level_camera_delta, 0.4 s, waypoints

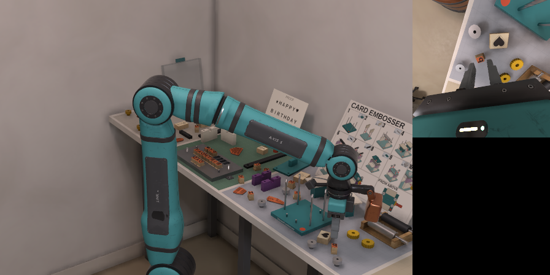R 381 1033 1620, 0 100 0, 27 0 96, 27. Camera 1904, 0 41 91, 100 0 0

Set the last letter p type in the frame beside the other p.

R504549495500491500500
